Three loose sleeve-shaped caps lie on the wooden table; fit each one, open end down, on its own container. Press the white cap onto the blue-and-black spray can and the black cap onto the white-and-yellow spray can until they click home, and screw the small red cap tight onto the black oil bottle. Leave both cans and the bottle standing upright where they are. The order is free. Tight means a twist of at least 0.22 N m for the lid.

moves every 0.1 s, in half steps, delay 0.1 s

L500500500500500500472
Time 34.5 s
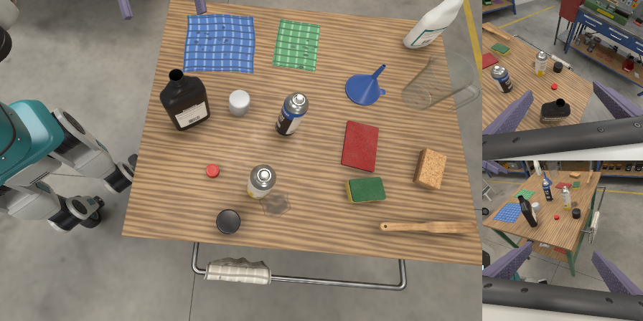C574 R377589238569566531519524405128e294600182 L467590346517563424419465453128e393586413

L503508488
L508522471502498500500
L512538451506494501500
L516552434510492499500
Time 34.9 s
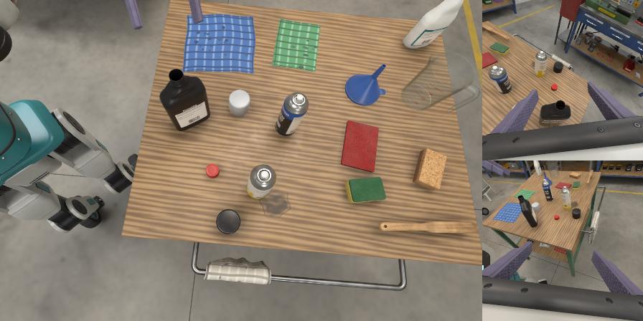C574 R377589238569566531519524405128e294600182 L468593341518564425420466451100e393586413

L518560422510490499500
L520562420510488499500
L522562420512488499500
L520562420514488500500
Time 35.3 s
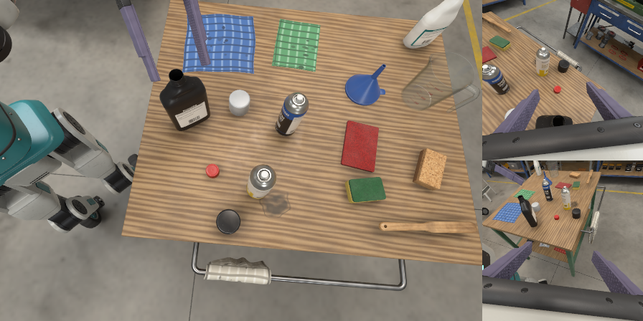C574 R377589238569566531519524405128e294600182 L472606325524570433424470442100e397583412

L522562420514486498500e557474477
L522562420512486498500
L522560420512486498500
L522560420514484498500
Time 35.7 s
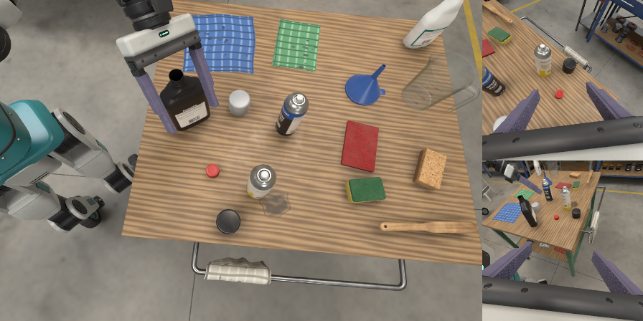C574 R377589238569566531519524405128e294600182 L477620307530577443430478433100e410577406

L522562420514484498500
L522562420512484498500
L522560420512484498500
L524560420512486498500
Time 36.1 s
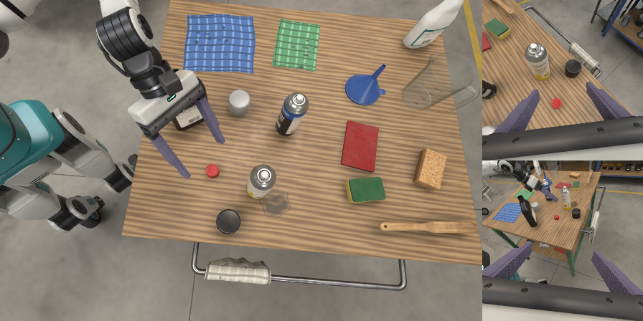C574 R377589238569566530519524405128e294600182 L481634290537582456438486423100e431581393

L524560420512486498500
L524562422512486498500e559592384
L524560422511488495500e540574390
L527558425509488495500e525564396
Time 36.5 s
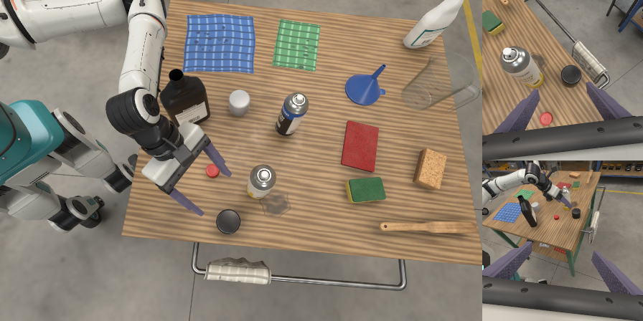C574 R377589238569566531519524405128e294600182 L486647272541585467445494416100e448604370

L526552439508490497500e515546413
L524538455
L517522474502496498500
L509508491
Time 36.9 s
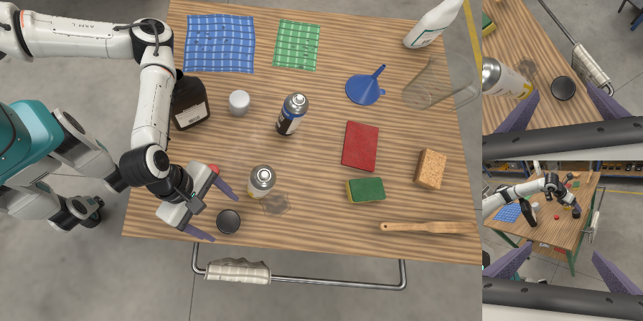C574 R377589238569566531519524405128e294600182 L491657260544586474450500413100e452614351

hold
hold
L500504500
L506522499
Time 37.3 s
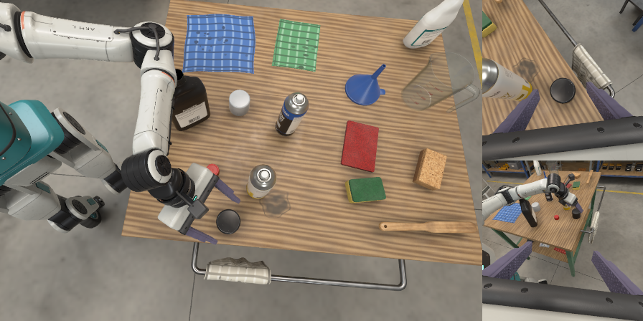C574 R377589238569566531519524405128e294600182 L492658259545586475451500413100e452615349

L511542495
L515558494
L515572494502502500478
L515572496
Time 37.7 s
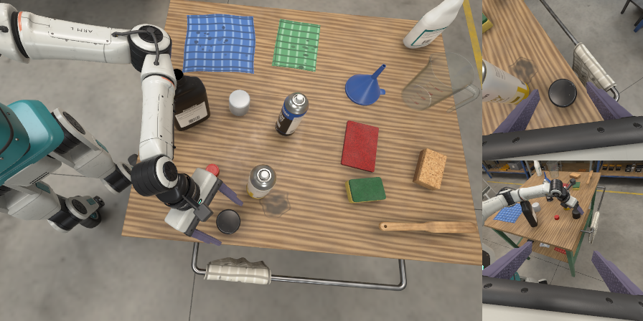C574 R375589238569566531519524405128e294600182 L495664258546585475452500413100e452617349

L508508503500500502500
L508508503
hold
hold
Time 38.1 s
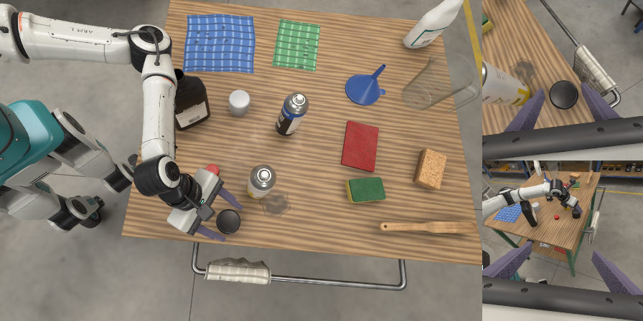C574 R376589238569566531519524405128e294601182 L495664258546585474452500412078e452617349

hold
L506506501500500502500
Le504486502
Le505478505
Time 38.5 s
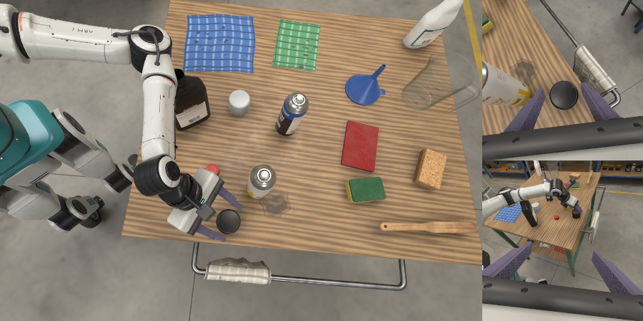C574 R376589238569566531519524405128e294600182 L496664258546585474452499412078e452617349

L502502502
hold
hold
hold
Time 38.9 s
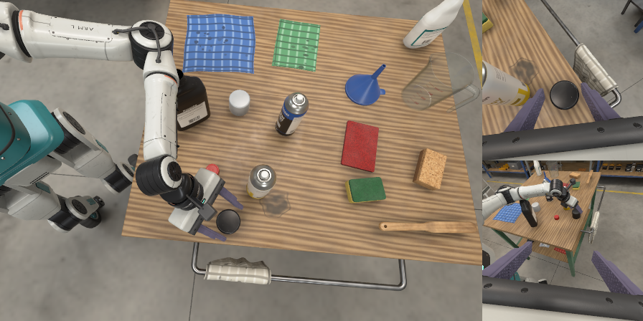C574 R377589238569566531519524405128e294600182 L496664258546585474452499412078e452614349

hold
L500500500
Le506478503
Le510462503
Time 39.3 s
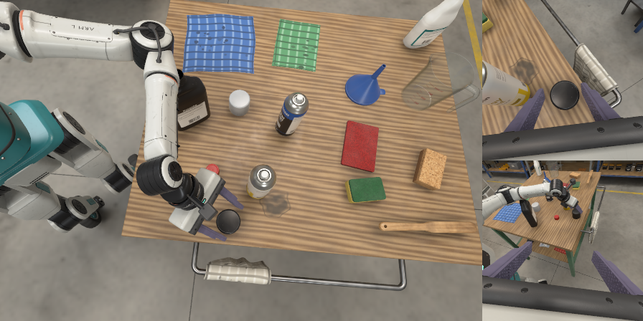C574 R377589238569566531519524405128e294600182 L496664258545585474452499412078e452614350

Le508464503
Le506466503
Le506464503
Le506464499
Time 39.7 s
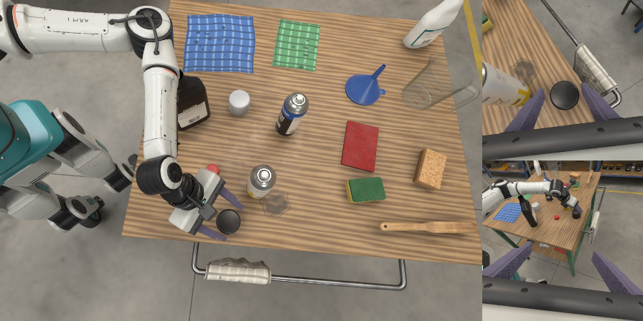C574 R377589238569566531519524405128e294600182 L496664258546585474452500412078e454606350

Le506462497
Le504464499
Le502470498
Le502468496
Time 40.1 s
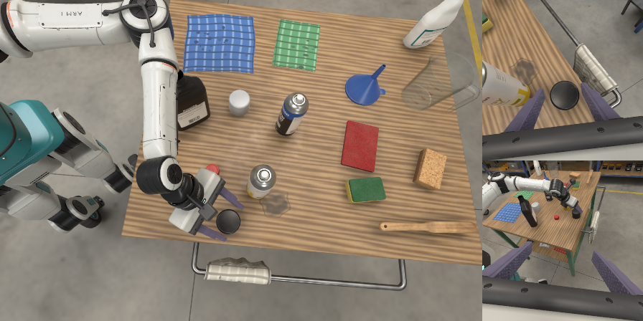C574 R377589238569566531519524405128e294600182 L496664258546585474452499412078e455598350

Le503466494
Re500500500 Le501468494
hold
hold
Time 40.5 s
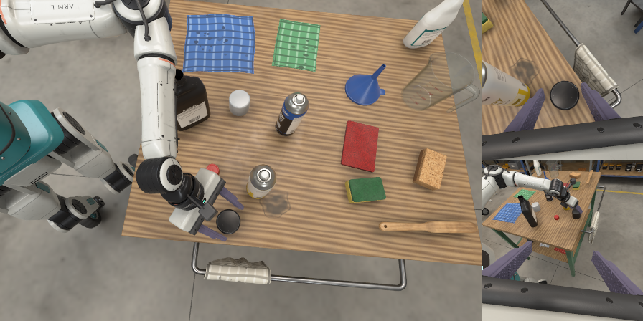C574 R377590238569566531519524405128e294600182 L496664258546585474452499412078e456591349

hold
hold
L496512500
L494524499502502500500
